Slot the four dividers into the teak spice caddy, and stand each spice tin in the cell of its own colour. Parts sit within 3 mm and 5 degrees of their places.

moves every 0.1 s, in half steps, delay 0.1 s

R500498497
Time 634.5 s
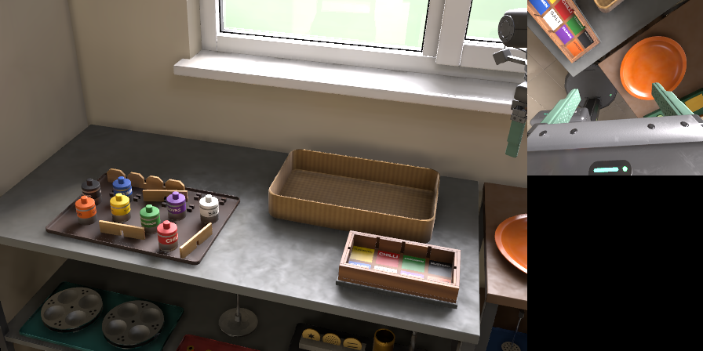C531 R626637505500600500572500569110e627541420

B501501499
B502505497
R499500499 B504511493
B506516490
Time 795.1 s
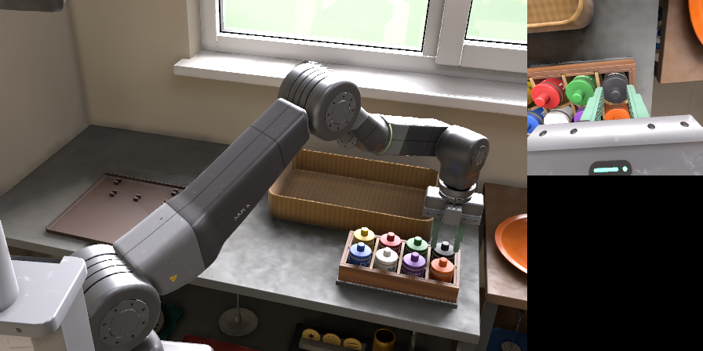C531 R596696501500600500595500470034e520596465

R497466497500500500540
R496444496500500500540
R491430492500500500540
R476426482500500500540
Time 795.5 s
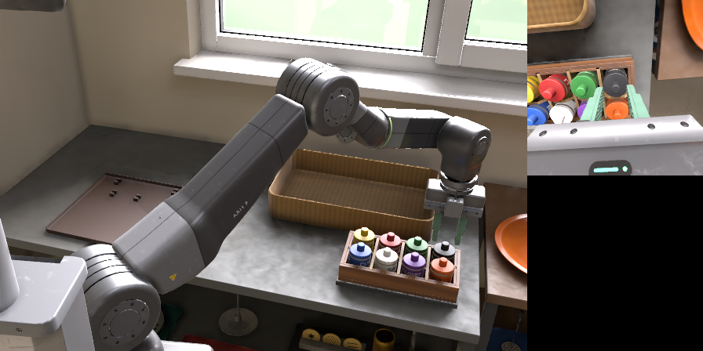C531 R595688500500600500595500470034e517590463

R461430471500500500540
R451442464500500500540
R447460463500500500537
R455474468
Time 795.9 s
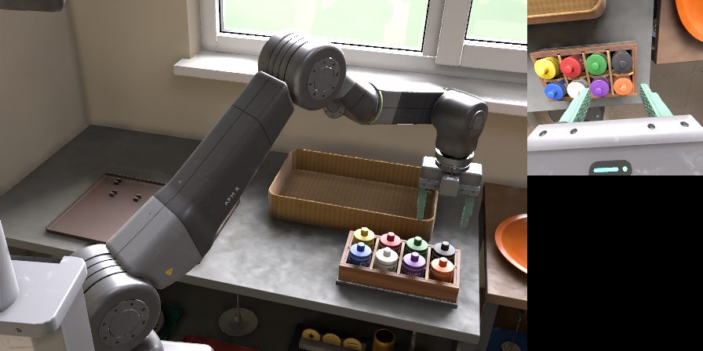C531 R587674494500600500595500470074e509575457

R470482479
R484492488
hold
R499498499
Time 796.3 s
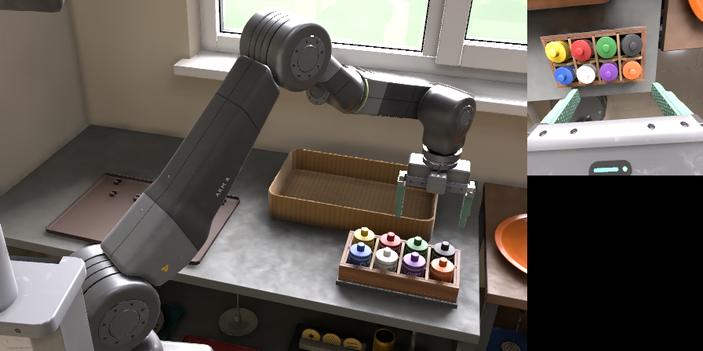C531 R581671490500600500595500470110e506571454

hold
hold
hold
hold
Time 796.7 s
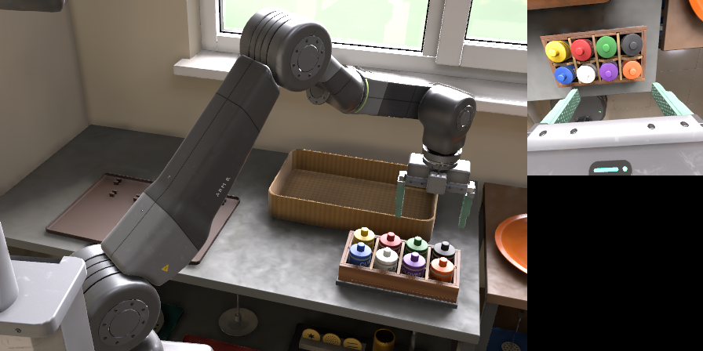C531 R581671490500600500595500470110e506571454

hold
hold
hold
hold
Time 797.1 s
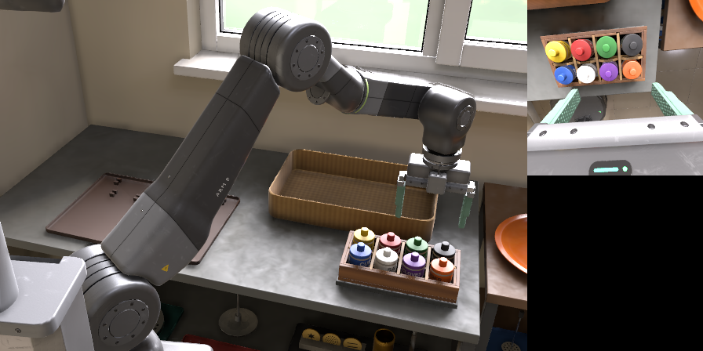C531 R581671490500600500595500470110e506571455

hold
hold
hold
hold
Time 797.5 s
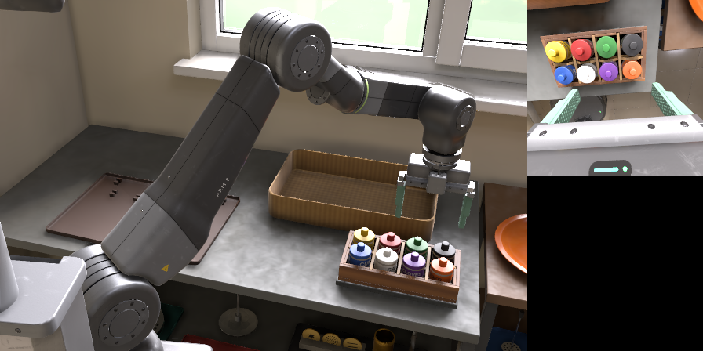C531 R581671490500600500595500470110e506571455

done
